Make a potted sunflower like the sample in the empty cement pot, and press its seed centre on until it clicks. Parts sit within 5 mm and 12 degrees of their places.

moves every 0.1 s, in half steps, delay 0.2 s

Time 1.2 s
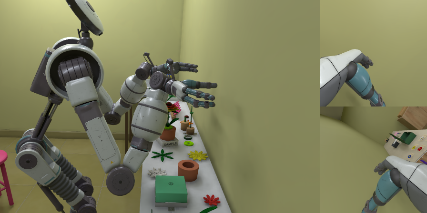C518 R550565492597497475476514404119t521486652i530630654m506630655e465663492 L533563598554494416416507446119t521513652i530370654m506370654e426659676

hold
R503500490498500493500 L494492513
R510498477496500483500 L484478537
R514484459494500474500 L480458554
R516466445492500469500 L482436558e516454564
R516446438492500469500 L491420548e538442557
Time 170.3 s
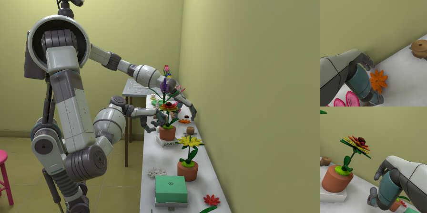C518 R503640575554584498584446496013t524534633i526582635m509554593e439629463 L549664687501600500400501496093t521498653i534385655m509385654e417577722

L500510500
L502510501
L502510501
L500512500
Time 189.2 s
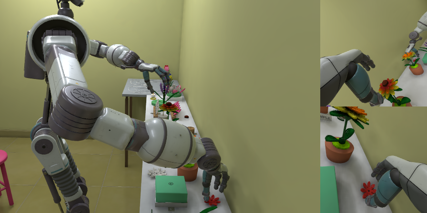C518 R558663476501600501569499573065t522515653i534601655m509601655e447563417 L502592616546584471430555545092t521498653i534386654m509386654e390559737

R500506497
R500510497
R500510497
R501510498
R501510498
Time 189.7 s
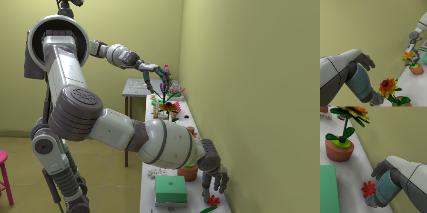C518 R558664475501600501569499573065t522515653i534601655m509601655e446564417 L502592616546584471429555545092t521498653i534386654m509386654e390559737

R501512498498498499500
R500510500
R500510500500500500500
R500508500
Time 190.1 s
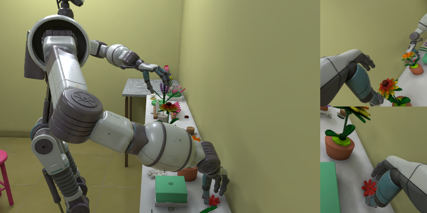C518 R559666475501600501568499573065t522515653i534601655m509601655e446566417 L502592616546584471429555545092t521498653i534386654m509386654e390559737

R500510500
R500510500
R500510500
R500508500
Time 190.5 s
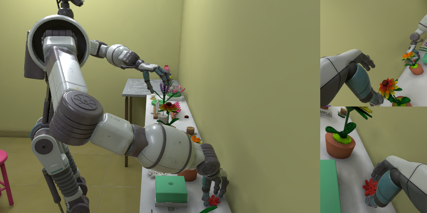C518 R558668475501600501568499573065t522515653i534601655m509601655e446567418 L502592616546584471429555545092t521498653i534386654m509386654e390559737

R500500500
hold
hold
hold
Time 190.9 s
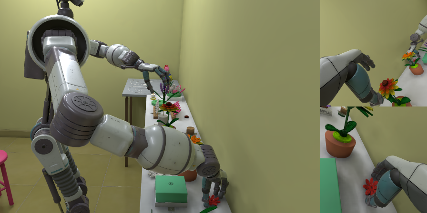C518 R558669475501600500568499573065t522515653i534601655m509601655e446568418 L501592616546584471429555545092t521498653i534386654m509386654e390559737

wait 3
Rt500502500i500498500m500498500
Rt500505500i500495500m500495500
Rm500495500
Rt500505500i500495500m500495500
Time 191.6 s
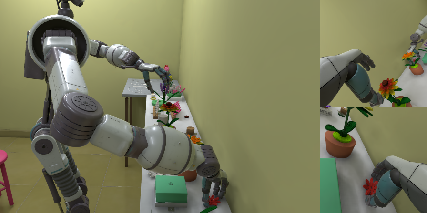C518 R559669475501600501568499573064t522516653i534600655m509600655e446568418 L502592616546584471429555545092t521498653i534386654m509386654e390559737

R500500500t500504500i500495500m500495500
Rt500504500i500495500m500495500
Rt499499500i500499500m500499500
Rt500502499m500499499
hold
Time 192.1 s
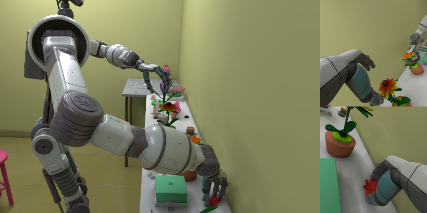C518 R559669475501600501568499573053t522520654i534593655m509593655e446568418 L502592616546584471429555545092t521498653i534386654m509386654e390559737

Rt500504500i500498500m500498500
Rm500498500
R500502500t500503500
R500506500
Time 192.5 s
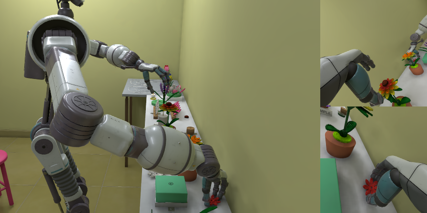C518 R558669475501600501568499573053t522520653i534593655m509594655e446568418 L502592616546584471429555545092t521498653i534386654m509386654e390559737

hold
hold
R500504500
R500500500
hold
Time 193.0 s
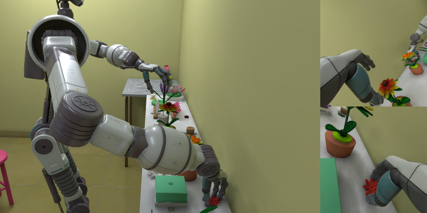C518 R559669475501600500568499573052t522520653i534593655m509593655e446568418 L501592616546584471429555545092t521498653i534386654m509386654e390559737

hold
hold
hold
R500494500
R500484500
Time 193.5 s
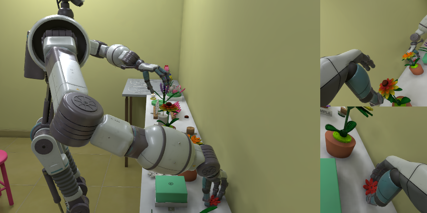C518 R559669475501600501568499573052t522520653i534593655m509593655e446568418 L502592616546584471429555545092t521498653i534386654m509386654e390559737

R497466503500498500500
R496450507500494500500
R492430519500490500500
R488414529500488500500
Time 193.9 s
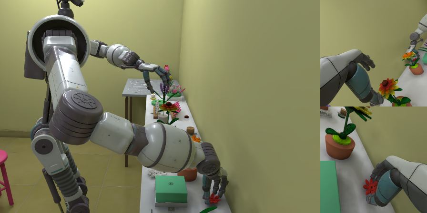C518 R558666475501600501568499573052t522520653i534593655m509593655e446565417 L502592616546584471429555545092t521498653i534386654m509386654e390559737

R486404535500486500500
R483404535500484503500
R480404536500484503500
R480404536502484501500
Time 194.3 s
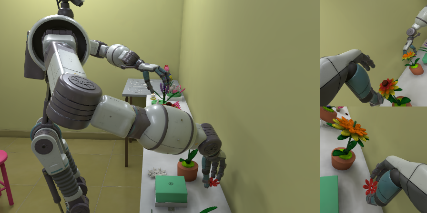C518 R556649481502600500562499579052t522520653i534593655m509593655e447552414 L502592616546584471430555545092t521498653i534386654m509386654e390559737

R479406537502484501500
R477408539502482501500
R474414549502480501500
R469424561502478501500
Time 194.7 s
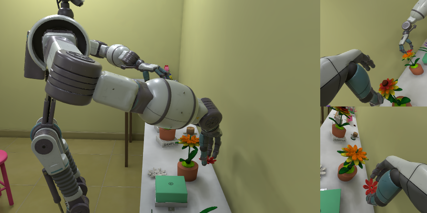C518 R552628488501600501552499585051t522521653i534593655m509593655e448537413 L502592616546584471429555545092t521498653i534386654m509386654e390559737

R463450574502476501500
R461472582500474500500
R463494584499476502500e517612517
R469504576502480501500e522600524
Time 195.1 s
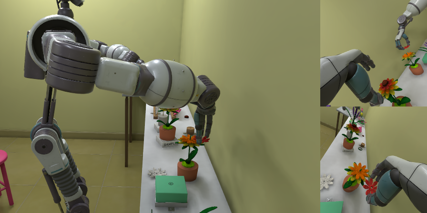C518 R545613501501600501538499593051t522521653i534593655m509593655e448534413 L501592616546584471430555545092t521498653i534386654m509386654e390559737

R476510561502484501500
R484512544502490501500
R490506523500494500500
hold
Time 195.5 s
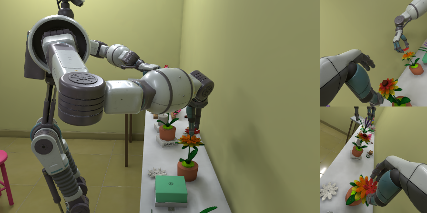C518 R539613517501600501523499597051t522521653i534592655m509593655e451554416 L502592616546584471429554545092t521498653i534386654m509386654e390559737

R500500500502500501500
hold
Rt501503500i499498500m500498500
hold
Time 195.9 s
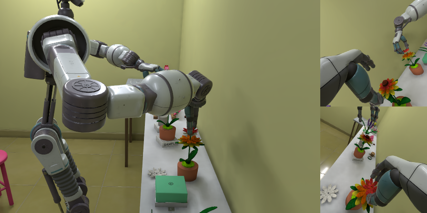C518 R537613520500600501521499598051t522521653i534592655m509593655e452558418 L502592616546584471430555545092t521498653i534386654m509386654e390559737

R500504500
R501508498
R501510498
R503510500
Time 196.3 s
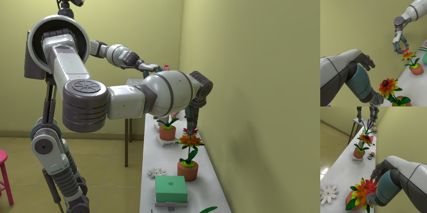C518 R538614520500600501521499598050t522521653i533592655m509592655e452558418 L502592616546584471429555545092t521498653i534386654m509386654e390559737

R503510500
R501510498
R501510498
R500510500
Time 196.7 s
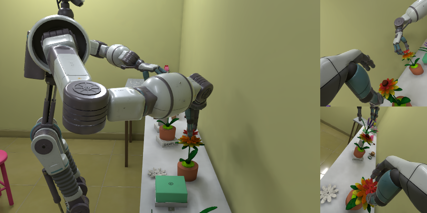C518 R538616520500600501521499598050t522521653i533592655m509592655e453559418 L502592616546584471429555545092t521498653i534386654m509386654e390559737

R500510500
R500508500498500499500
R500508500
R499508502
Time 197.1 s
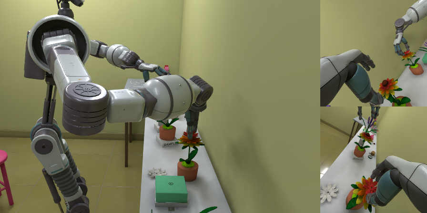C518 R538618520500600501521499598050t522521653i533592655m509592655e452560418 L502592616546584471429555545092t521498653i534386654m509386654e390559737

R500506500
hold
hold
Rt499503500
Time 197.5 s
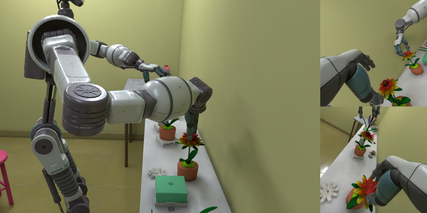C518 R538620520500600501521499598050t522521653i533592655m509592655e452561418 L502592616546584471429555545092t521498653i534386654m509386654e390559737

Rt499502500i500499500
Rt500501500m500499500
Rt501499500i500501500m500501500
hold
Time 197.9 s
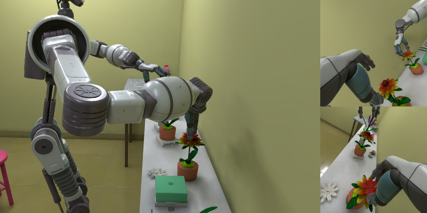C518 R538620520501600501521499598050t522521653i533592655m509592655e452561419 L502592616546584471429555545092t521498653i534386654m509386654e390559737

Rt500499500i500502500m500502500
Rt500498500
Rt500496500i500503500m500503500
Rt500493500i500508500m500507500
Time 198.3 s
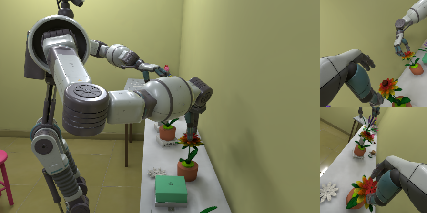C518 R538620520501600501521499598052t522520654i533593655m509593655e452561419 L502592616546584471429555545092t521498653i534386654m509386654e390559737

Rm500507500
Rt499498500
hold
hold
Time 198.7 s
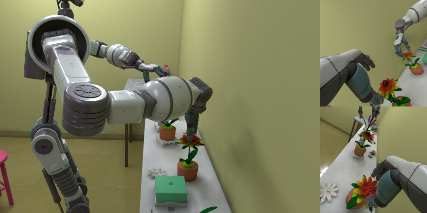C518 R538620520501600501521499598066t522514654i533601655m509600655e452561419 L502592616546584471429555545092t521498653i534386654m509386654e390559737

hold
hold
R500498500
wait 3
Li499499500m500501501
Lt500504501i496495501m499515498
Lt500509500i492490500m498545478
